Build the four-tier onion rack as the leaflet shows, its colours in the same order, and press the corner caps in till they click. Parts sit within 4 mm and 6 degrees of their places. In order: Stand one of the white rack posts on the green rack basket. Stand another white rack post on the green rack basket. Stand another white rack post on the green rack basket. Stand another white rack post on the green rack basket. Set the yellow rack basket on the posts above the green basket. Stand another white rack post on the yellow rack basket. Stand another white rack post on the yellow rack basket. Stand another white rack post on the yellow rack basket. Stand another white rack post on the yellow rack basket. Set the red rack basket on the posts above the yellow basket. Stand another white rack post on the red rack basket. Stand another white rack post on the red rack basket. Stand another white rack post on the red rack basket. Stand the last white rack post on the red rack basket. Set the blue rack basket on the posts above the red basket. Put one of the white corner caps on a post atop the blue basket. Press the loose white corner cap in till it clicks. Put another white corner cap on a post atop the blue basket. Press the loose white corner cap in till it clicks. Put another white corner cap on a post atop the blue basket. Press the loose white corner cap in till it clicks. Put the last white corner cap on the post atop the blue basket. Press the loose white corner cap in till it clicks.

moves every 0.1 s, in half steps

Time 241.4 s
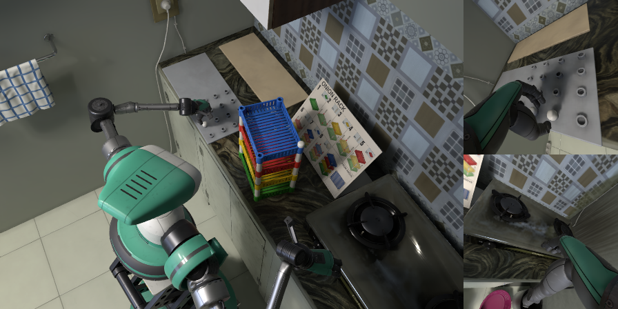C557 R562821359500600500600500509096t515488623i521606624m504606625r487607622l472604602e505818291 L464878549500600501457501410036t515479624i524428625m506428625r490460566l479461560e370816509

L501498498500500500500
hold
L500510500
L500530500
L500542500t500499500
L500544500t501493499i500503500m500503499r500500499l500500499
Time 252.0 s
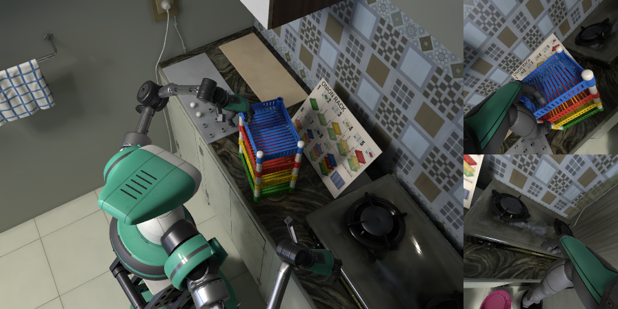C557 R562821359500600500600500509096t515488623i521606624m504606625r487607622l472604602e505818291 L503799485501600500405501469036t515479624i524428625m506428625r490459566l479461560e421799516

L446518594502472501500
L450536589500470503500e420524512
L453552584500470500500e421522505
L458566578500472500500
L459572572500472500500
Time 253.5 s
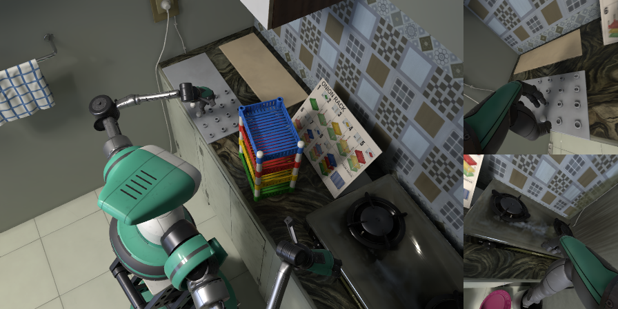C557 R562821359500600500600500509096t515488623i521606624m504606625r487607622l472604602e505818291 L469851544500600500455500410036t515479624i524428625m506428625r490460566l479461560e373814511

L462578568501472498500
L461578566502472501500
L462574564502472501500
L469570559500474500500
L478558541500482500500
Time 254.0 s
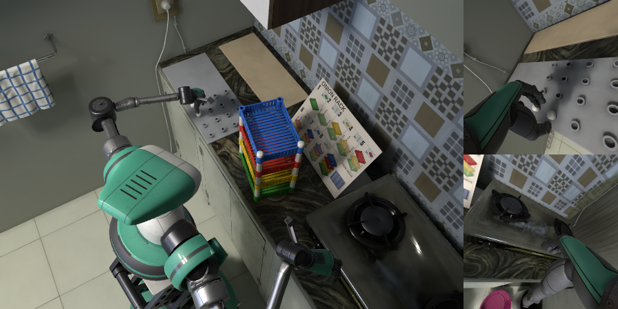C557 R562821359500600500600500509096t515488623i521606624m504606625r487607622l472604602e505818291 L459870559500600500477500403036t515479624i524428625m506428625r490460566l479461560e372816510

L488544521
L495524507503498500500
hold
hold
hold
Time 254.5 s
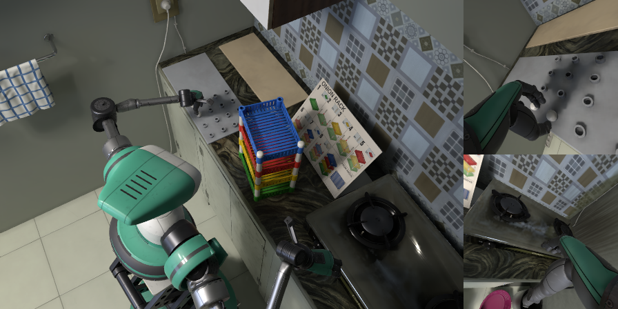C557 R562821359500600500600500509096t515488623i521606624m504606625r487607622l472604602e505818291 L457878564500600501483501402036t515479624i524428625m506428625r490460566l479461560e372817510

L500520500
L500540500t500497500i500502500m500502500
L500546500t500496500i499501500m500501500r500500499
L500538503t500489498i499505499m500505499r500499498l500500498
L499524502t500498500i500501500m500501500r499500500l500500499
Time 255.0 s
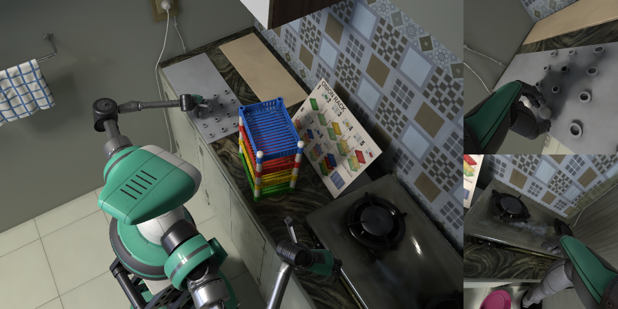C557 R562821359500600500600500509096t515488623i521606624m504606625r487607622l472604602e505818291 L457886564500600501483501402030t515475624i523430625m506430625r490460565l479461559e373818511

Lt500492498i500505499m500505499r500500499l500500499
Lt500505501i500499501m500499501r500500501l500500501
Lt500501501i500501501m500501501
Lt500504501i500505501m500503501
Li500505500m500505500
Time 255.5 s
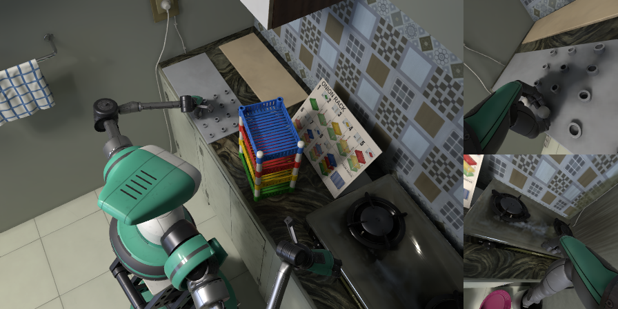C557 R562821359500600500600500509096t515488623i521606624m504606625r487607622l472604602e505818291 L457887564500600501483501402026t515474624i524433626m506432626r490460566l479461559e373819511

Li500506500m500506500
Lt500501500i500505500m500505500
Lt500494499i500503499m500502499
Lt501486497i499506498m500504497r500500497l500500498
Lt502479494i498509496m500508496l501500497
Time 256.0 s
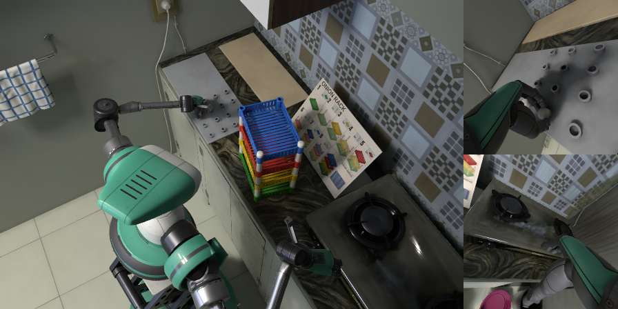C557 R562821359500600500600500509096t515488623i521606624m504606625r487607622l472604602e505818291 L457887564500600501483501402019t515472624i524438625m506438625r490460565l479461559e373819511

L501496498t502479493i498510496m500509496
L501476498t502479493i498512496m500510496r500500497l501499497
L502452497
L512426494500502500500r500500497l500500498
L525408486500506500500m499510496r500500497l500500498
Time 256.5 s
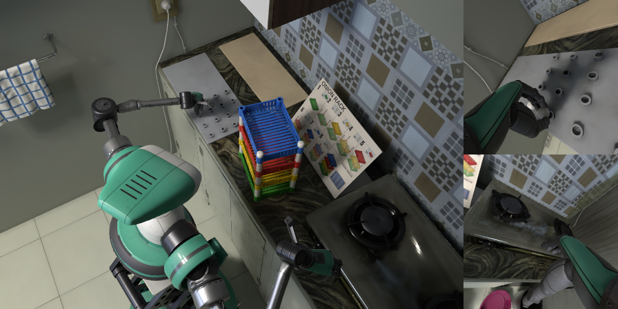C557 R562821359500600500600500509096t515488623i521606624m504606625r487607622l472604602e505818291 L458878563500600501482501402017t515471624i524439625m507438624r490460561l479460555e373817511

L546406473499514502500
L560412467499518502500r500499497l500499498e533494516
L570416463500520500500
L572416463500522500500
L572420460500522500500r499499499l500499499
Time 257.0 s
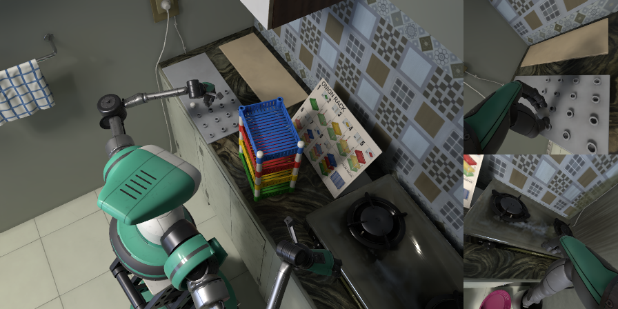C557 R562821359500600500600500509096t515488623i521606624m504606625r487607622l472604602e505817291 L473855555500600501467501406017t515470624i523439625m506438624r491459557l479459552e381816514

L572420460500522500500
L570420459500522500500
L572420460500520500500r500499499l500499499
L572418460500520500500e576478510
L572420460500522500500
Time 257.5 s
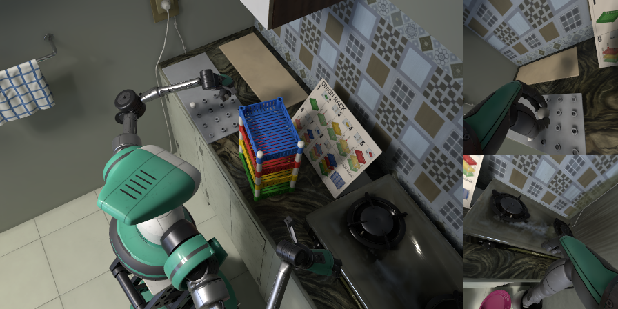C557 R562821359500600500600500509096t515488623i521606624m504606625r487607622l472604602e505817291 L493834545500600501449501414017t515470624i523439625m506438624r490458556l478458551e399813519

L572420460500522500500
L571420462500522500500
L569418461500522500500
L570418459500520497500
L570420459501520498500
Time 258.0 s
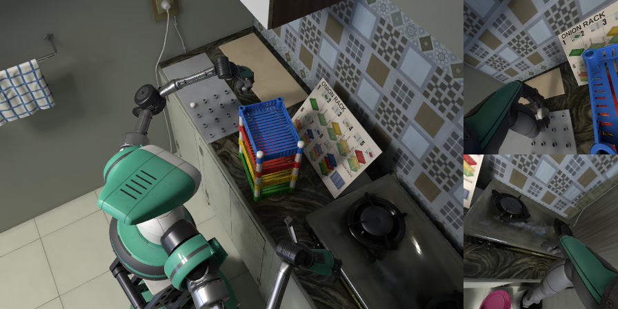C557 R562821359500600500600500509096t515488623i521606624m504606625r487607622l472604602e505817291 L512812535500600500433500425017t515470624i523439625m506438624r490458556l478458551e421805517

L573424459500522500500e581450469
L580434456500522500500e578448462
L587448453501520498500
L591468451501520498500
L587488453501518498500
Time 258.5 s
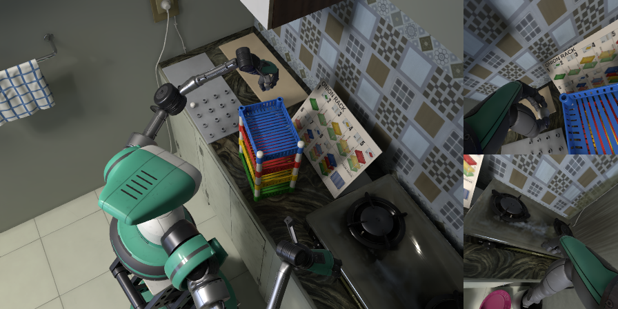C557 R562821359500600500600500509096t515488623i521606624m504606625r487607622l472604602e505818291 L534797524500600500420500440017t515470624i523439625m506438624r490458556l478458551e442794506

L564508464501514498500
L538518480
L516516494
hold
hold
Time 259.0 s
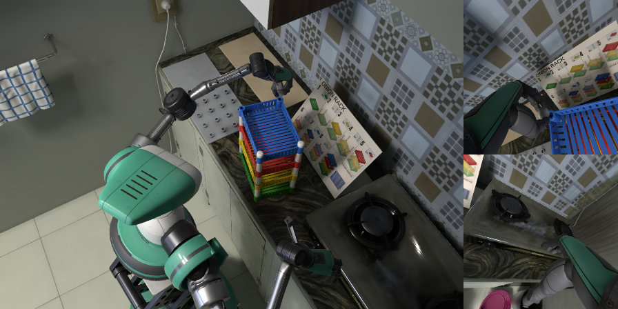C557 R562821359500600500600500509096t515488623i521606624m504606625r487607622l472604602e505818291 L544799519500600501417501445017t515470624i523439625m506438624r490458556l478458551e450793501

L500500500500502500500t501479493m500509497r500499500
hold
L500500500500500500500
hold
L500512500
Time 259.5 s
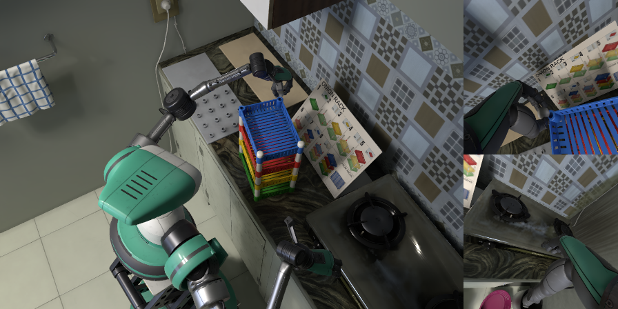C557 R562821359500600500600500509096t515488623i521606624m504606625r487607622l472604602e505818291 L544800519500600501416501445017t515470624i523439625m506438625r490457556l478458551e450793501

L502524501
L503528502
L502522501
L500518500
L500516500
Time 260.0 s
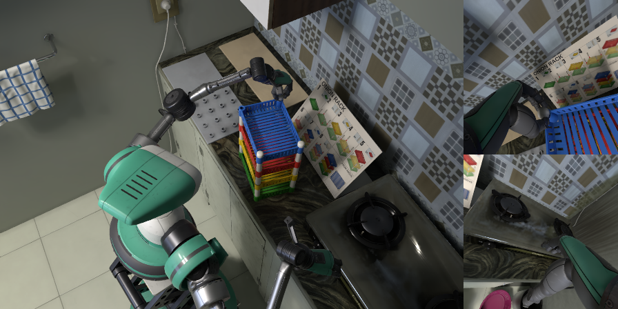C557 R562821359500600500600500509096t515488623i521606624m504606625r487607622l472604602e505818291 L544805519500600501416501445017t515470624i523439625m506438625r490457556l478458551e449797503

L500510500
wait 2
L500500500
Lt502484495i499508497m500507497
L502500501t501495499i500503499m500503499
Lt500501500i500499500m500499500
Lt500501500m500499500
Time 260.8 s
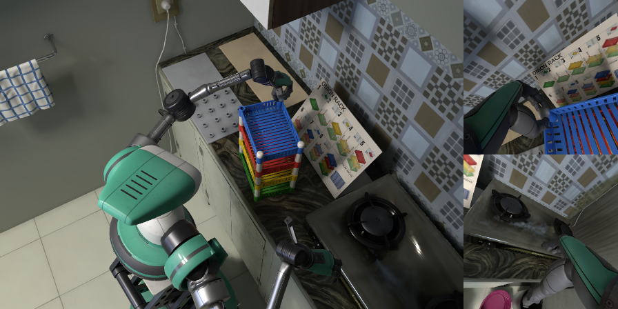C557 R562821359500600500600500509096t515488623i521606624m504606625r487607622l472604602e505818291 L544807519500600501416501445020t515472624i524438625m506437625r490457556l478458551e449798503

Lt500501500i499498500m500498500
Lt500502500i500498500m500497500
Lt500505500i500493500m500493500r500501501l500501501
Lt500505500m500495500r500500503l501502504
Lt500502500r500501505l500502503
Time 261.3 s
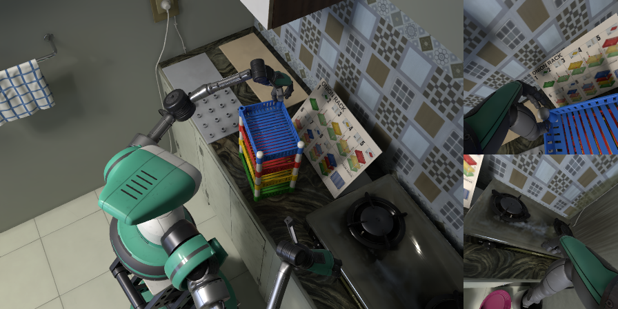C557 R562821359500600500600500509096t515488623i521606624m504606625r487607622l472604602e505818291 L545807519500600501416501445031t514477624i524431625m506431625r490457558l478459553e449798503

Lm500499500r500501503l501502505
L498498499r500502506l500500503
L498488499l500500503
L500478500t500498500i500503500m500503500r500501505l500501504
L501476498t501497500i500501500m500502500l501501503
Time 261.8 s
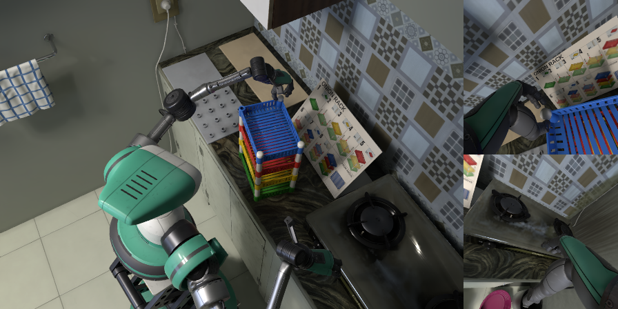C557 R562821359500600500600500509096t515488623i521606624m504606625r487607622l472604602e505818291 L545804519500600501416501445029t515476624i524431625m506431625r490460565l478461559e449797503

L500480497t501490498i499505499m500505498r500500499l501500500
L498488499t500501500i500501500m500501500r500500501l501500500
Lt501494499i500504499m500504499r500500499l500500499
Lt500503501i501499500m500499501r500500501l500500501
Lt500496501i500504500m500504500
L500498500t500499501i500502501l500500501
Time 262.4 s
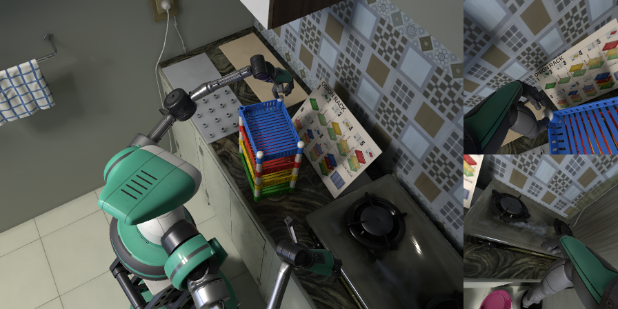C557 R562821359500600500600500509096t515488623i521606624m504606625r487607622l472604602e505818291 L544802519500600501416501445022t515471624i524435625m506435625r490460566l479461559e450795502

Lt500497500m500504500
Lt500496500i500504500m500504500
Lt500499500i500501500m499500500
Lt500492498i499504499m500503499r500500499l500500499
Lt500498500i500502500m500502500r499500500l501500500
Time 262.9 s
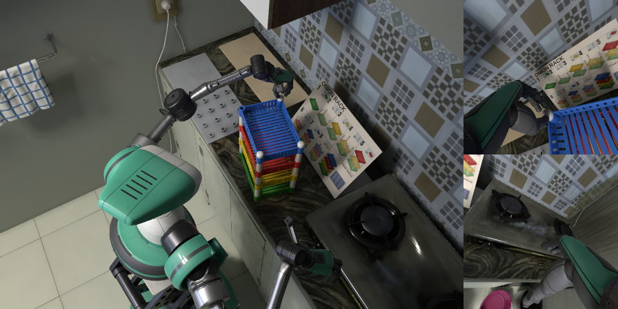C557 R562821359500600500600500509096t515488623i521606624m504606625r487607622l472604602e505818291 L545802519500600501416501445013t515467624i523439625m506439625r490460566l479461560e450795501

Lt500494498i500504499m500503499r500500499l500500499
Lt500502501i501500500m500500501r500500501l500500501
Lt500498500i500502500m500501500r501500500l501500500
L500504500t501490497i499505498m500505498r500500498l500500498
L500512500t500499500i499500500m500501500r499500500l501500500
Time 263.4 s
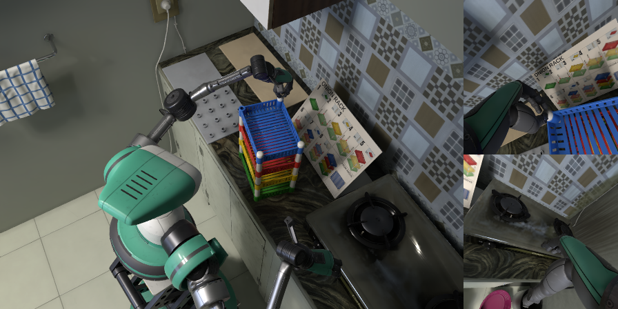C557 R562821359500600500600500509096t515488623i521606624m504606625r487607622l472604602e505818291 L545803519500600501416501445000t516459622i523444624m506444624r490460565l479461558e450795502

L499516502t499504501i500498501m500498501r499500501l500500501
L499518502
L500526503t499507502e494508508
L503532502m500496503e491508509
L503532502t500504502e495512507
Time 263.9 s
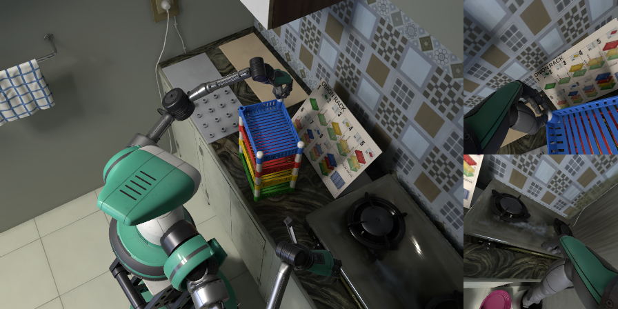C557 R562821358500600500600500509096t515488623i521606624m504606625r487607622l472604602e505818291 L545804519502600502416503445006t515464624i523441626m506444622r490460566l479461560e448796503

Lm501494505
hold
Lt500504501m501493506
L503532502t500505501m501492506
L503520502m501491507
L502496501
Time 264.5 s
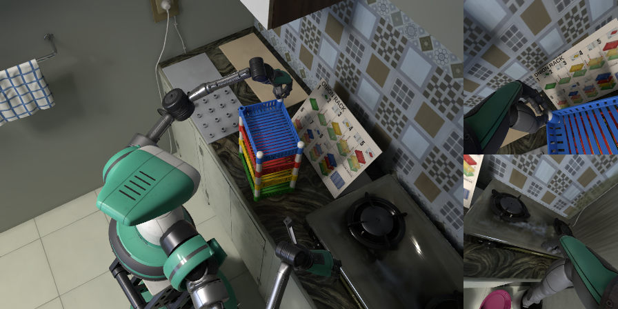C557 R562821358500600500600500509096t515488623i521606624m504606625r487607622l472604602e505817291 L544804519502600502416502445007t515465625i523441626m506444623r490460566l479461560e449796503

L494480505498498503500t500510501i500495500m500484507
L481472513499496502500t500511499i500489499m500477503
L456474528500492500500t500510499i500488500m499489498
L428488543500488500500m500498496
L412510556500484500500
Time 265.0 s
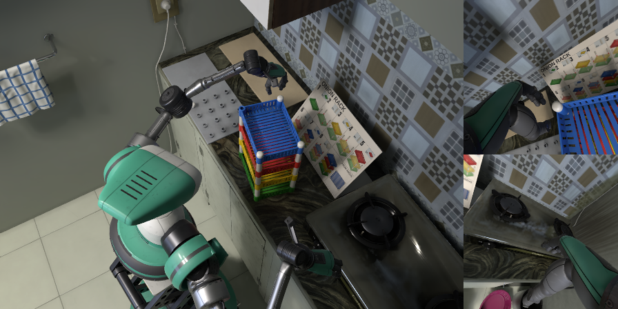C557 R562821358500600500600500509096t515488623i521606624m504606625r487607622l472604602e505817291 L538799523500600501419501442035t515477624i523430625m506424628r490460566l479461560e444795506

L410534559498484499500e419530553
L415552558498484499500m500501499
L422566552499484502500
L425570548499484502500
L425572548499484502500
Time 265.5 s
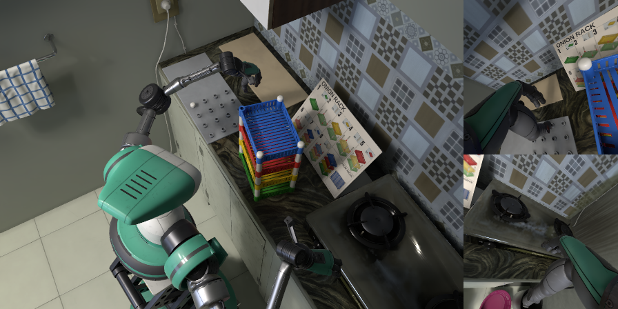C557 R562821359500600500600500509096t515488623i521606624m504606625r487607622l472604602e505818291 L514813538501600501429501429036t515479624i523428626m507428625r490460566l479461560e421805517

L426572550500484500500
L426572550500484500500
L426572550499484502500e419522504
L427572549499484502500e421516498
L425572548500484500500
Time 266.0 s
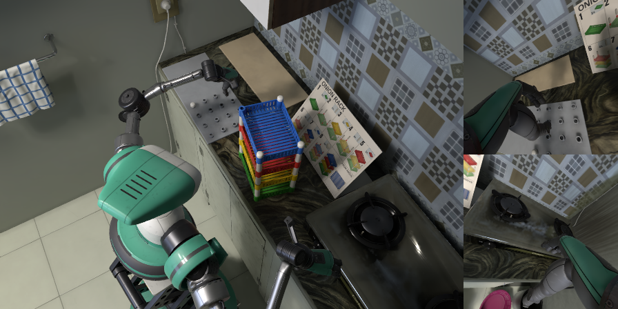C557 R562821359500600500600500509096t515488623i521606624m504606625r487607622l472604602e505818291 L494832550500600501441501420036t515479624i523428626m507428625r490460566l479461560e400813519

L425572548500484500500
L424574549500484500500
L426572550500484500500
L426572550500484500500
L427572549500484500500
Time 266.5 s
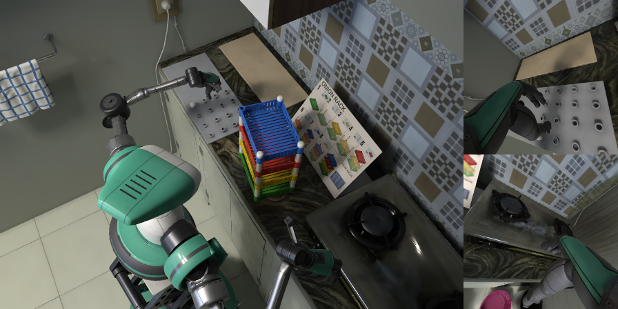C557 R562821359500600500600500509096t515488623i521606624m504606625r487607622l472604602e505817291 L474851563501600501453501412036t515479624i523428626m507428625r490460566l479461560e381816514

L425572548500484500500
L425572548500484500500
L427570549500484500500
L431568547500484500500
L442562537500486500500
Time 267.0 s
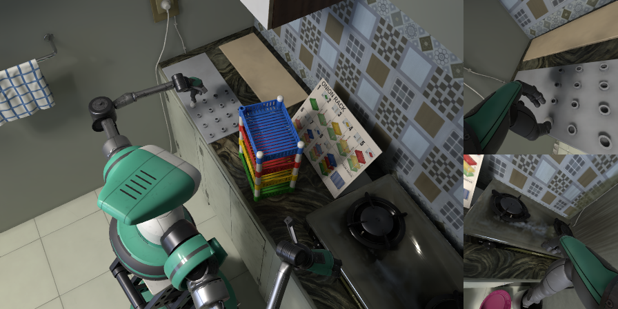C557 R562821359500600500600500509096t515488623i521606624m504606625r487607622l472604602e505817291 L454870575501600500466501406036t515479624i523428626m507428625r490460566l479461560e371815510

L464552524
L485534511
L496514502
L500502500
hold
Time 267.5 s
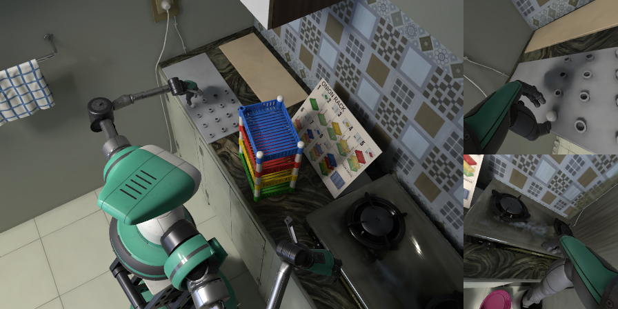C557 R562821359500600500600500509096t515488623i521606624m504606625r487607622l472604602e505817291 L449877578501600501469501405036t515479624i523428626m507428625r490460566l479461560e370815509

L500500500500498500500
hold
hold
L500518500
L500538500t500497500i500502500m500502500
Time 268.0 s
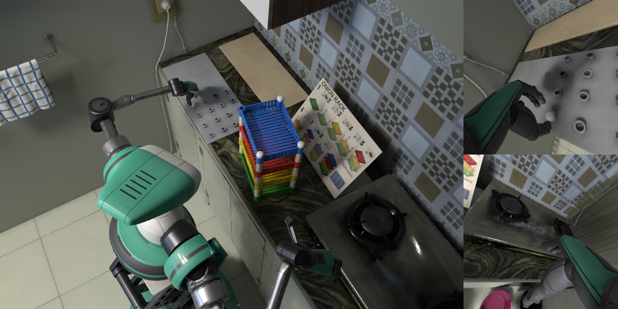C557 R562821359500600500600500509096t515488623i521606624m504606625r487607622l472604602e505817291 L449880578501600501470501405036t515479624i523428626m507428625r490460566l479461560e370815509

L499548502t501494499i500503499r500500499l500500499
L500540500t500498500i500502500
L500524500t500494499i500504499m500503499
Lt501488497i499507499m500506498r500500497l501500498
Lt500501500i500499500m500500501r500500501l501500500
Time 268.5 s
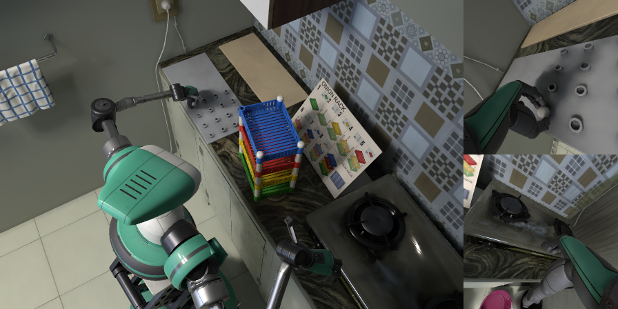C557 R562821359500600500600500509096t515488623i521606624m504606625r487607622l472604602e505817291 L449887579501600501470501405024t515471623i523434625m506432624r490460565l478461559e372817510

Lt500502501i500500501m500500501r500500501
Lt500505501i501498500m500503501
Lt500503501i500499500l500500501
Li500499500m500505500
Lm500505500
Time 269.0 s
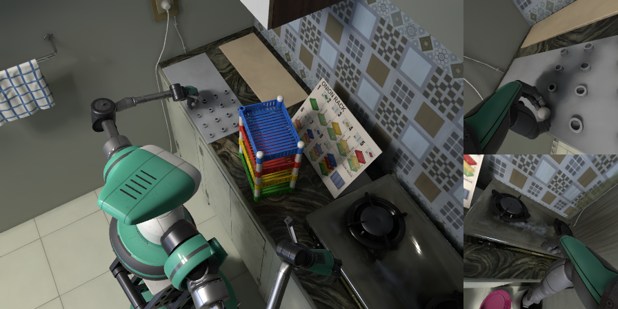C557 R562821359500600500600500509096t515488623i521606624m504606625r487607622l472604602e505817291 L449887578501600501470501405027t515476624i523432625m506436625r490460566l479461560e371817510

Lt500496500i500501500m500501500
Lt501486497i500506499m500504498r500500498l500500498
Lt502479494i499510498m499508496r500500497l501500497
Li499508498
Lt500488497m499509497r500500497l501499497
